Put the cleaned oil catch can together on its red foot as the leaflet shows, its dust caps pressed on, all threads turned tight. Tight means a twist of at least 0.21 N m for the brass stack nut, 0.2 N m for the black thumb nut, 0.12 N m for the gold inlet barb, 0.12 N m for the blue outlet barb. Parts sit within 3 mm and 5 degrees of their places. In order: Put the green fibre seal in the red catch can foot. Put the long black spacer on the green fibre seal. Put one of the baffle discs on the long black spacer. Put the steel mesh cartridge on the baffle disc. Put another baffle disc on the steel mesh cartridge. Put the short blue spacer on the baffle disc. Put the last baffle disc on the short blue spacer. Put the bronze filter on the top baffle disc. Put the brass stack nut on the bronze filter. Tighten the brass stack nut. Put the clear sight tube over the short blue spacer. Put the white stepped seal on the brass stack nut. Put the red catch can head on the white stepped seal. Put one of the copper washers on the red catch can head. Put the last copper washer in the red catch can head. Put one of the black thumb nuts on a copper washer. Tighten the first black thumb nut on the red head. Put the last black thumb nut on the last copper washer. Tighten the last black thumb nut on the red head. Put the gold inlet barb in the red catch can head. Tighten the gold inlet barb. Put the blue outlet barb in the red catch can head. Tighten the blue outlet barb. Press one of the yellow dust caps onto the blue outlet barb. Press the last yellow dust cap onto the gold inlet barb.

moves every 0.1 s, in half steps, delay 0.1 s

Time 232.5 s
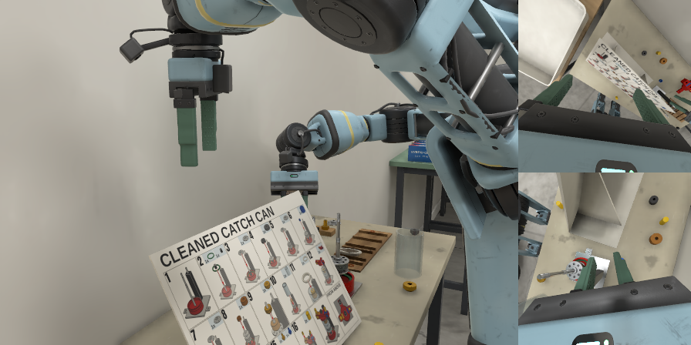C512 R517591502501584446400501501032e593536558 L479529406500600500512500599110e521482342

R460604502501474501500
R479610504501486501500
R493592504
R498560504
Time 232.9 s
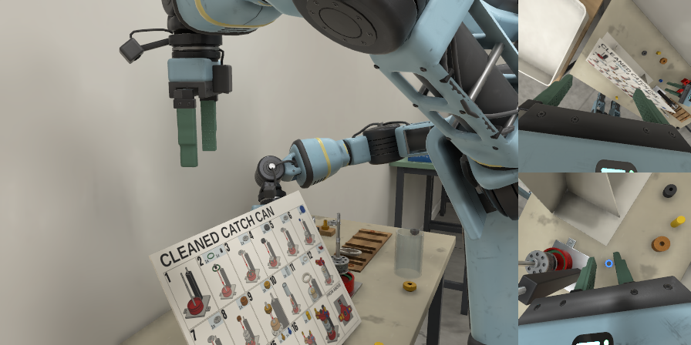C512 R510612502510584447401501484032e580548545 L479529406500600500512500599110e521482342

R500528503503500500500
hold
hold
hold
